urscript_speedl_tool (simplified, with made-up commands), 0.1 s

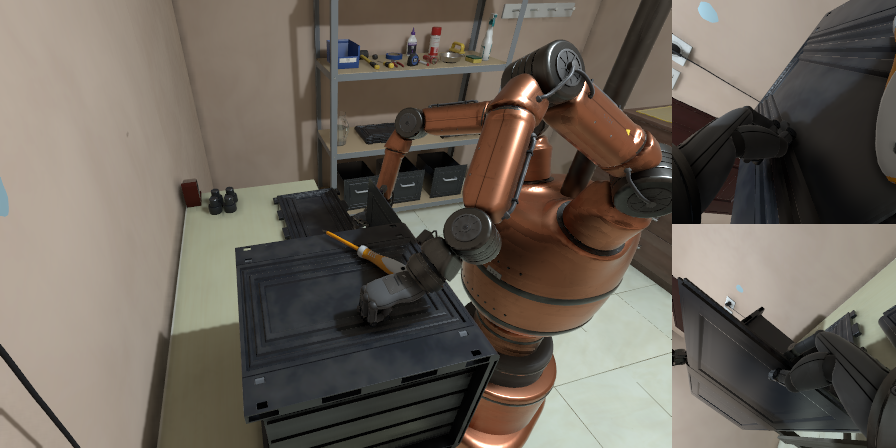R 103 637 872, 25 -25 -94, -97 0 -26, 0, tips 12 32 104, 18 44 105, 1 44 105, -10 44 102. L 60 484 392, -21 98 -5, 94 21 25, 0, tips 29 -56 84, 17 -36 53, 5 -33 54, -8 -32 49. Camera 788, 0 59 81, 100 -1 0

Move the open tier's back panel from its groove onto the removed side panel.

right: speedl(in_tool([0.007, -0.007, -0.030, 0.00, 0.00, 0.00]), a=5)
right: rq_move(255)
right: set_thumb([0.000, 0.000, 0.000])
right: set_index([0.000, 0.000, 0.000])
right: set_middle([0.000, 0.000, 0.000])
right: set_ring([0.000, 0.000, 0.000])
left: speedl(in_tool([-0.003, 0.001, 0.000, 0.00, 0.00, 0.00]), a=5)
left: rq_move(255)
left: set_thumb([0.000, 0.000, 0.000])
left: set_index([0.000, 0.000, 0.000])
left: set_middle([0.000, 0.000, 0.000])
left: set_ring([0.000, 0.000, 0.000])
